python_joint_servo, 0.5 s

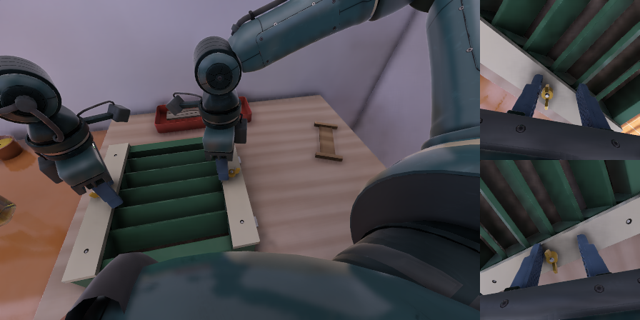R joints -54 143 57 122 110 -68 14, 365 -139 74, 0 0 -100, 86 -51 0, 48. L joints 112 30 -109 110 -74 77 -3, 406 87 76, 0 0 -100, -98 -20 0, 48. Torso joints 322. Base. Head -28 48. Camera 100 -37 399, 60 -31 -74, -46 -89 0
right.servo_j([-0.942, 2.501, 0.990, 2.137, 1.919, -1.184, 0.250])
right.gripper.move(0.048)
left.servo_j([1.954, 0.522, -1.895, 1.916, -1.297, 1.342, -0.057])
left.gripper.move(0.048)
torso.move(0.322)
base.move(0.000, 0.000, 0.000)
head.move(-0.481, 0.831)

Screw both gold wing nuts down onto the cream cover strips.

right.servo_j([-0.911, 2.466, 0.977, 2.220, 1.902, -1.170, 0.295])
right.gripper.move(0.008)
left.servo_j([1.946, 0.566, -1.903, 1.893, -1.302, 1.356, -0.124])
left.gripper.move(0.008)
head.move(-0.479, 0.829)
